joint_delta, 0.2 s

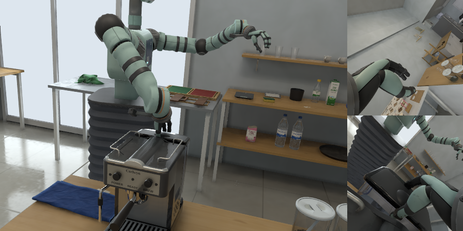R joints 48 113 -97 86 -37 85 23, 217 -544 270, 3 13 -99, 21 97 13, 74, tips 12 -2 105, 20 87 105, 5 84 106. L joints 78 33 -39 77 89 -50 12, 605 -33 560, 37 -49 -79, -47 63 -61, 27, tips 13 -19 104, 20 -59 105, 6 -59 106. Torso joints 438. Base. Camera 310 -1517 662, -6 95 -30, 99 9 8

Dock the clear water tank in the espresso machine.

R497496496498504496494485t502531499i500486503m500481498 L501500500500500500501500 B500500500
